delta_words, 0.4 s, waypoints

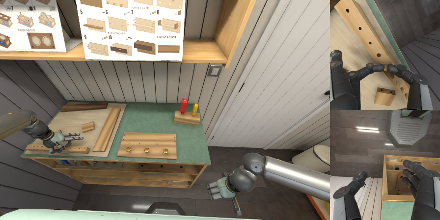R 285 740 112, -1 100 -1, -99 -1 -10, 84, tips 0 -52 145, 23 49 146, 0 50 147, -23 50 147. L -631 725 344, 3 100 3, -61 4 -79, 4, tips 0 13 129, 23 -96 134, 0 -9 129, -23 -97 134. Base. Head 2 47. Camera 1639, 0 73 68, 100 0 0

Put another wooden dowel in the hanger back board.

R right 0 tipaway 0 open 1t500500500i500500500m500499500r500500500 L up 31 close 4t500497499i500509505m500504499r500506505 B500500500 E499500
